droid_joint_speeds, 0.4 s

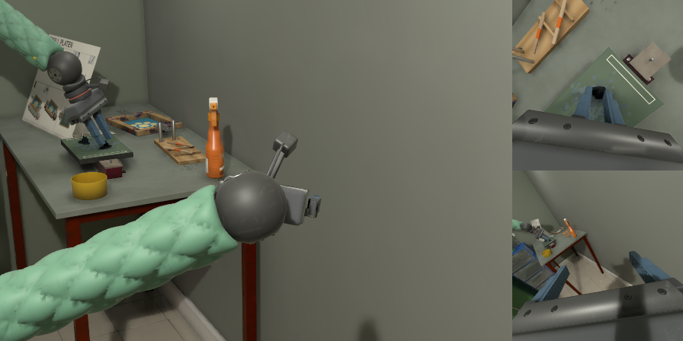R joints 19 26 4 91 93 -81 124, 817 -334 243, 34 90 -27, 91 -39 -13, 110. L joints 16 90 -55 109 -122 32 -6, 570 653 71, 42 -2 -91, -62 -74 -27, 21. Torso joints 759. Base. Camera 583 -1394 639, 18 93 -31, 98 -19 -1

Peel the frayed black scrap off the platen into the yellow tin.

[0.00, 0.00, 0.00, 0.00, 0.00, 0.00, 0.00, 0.00, 0.00, -0.01, 0.00, -0.01, 0.00, 0.00, 0.00, 1.00, 0.000, 0.000, 0.000, 0.000]
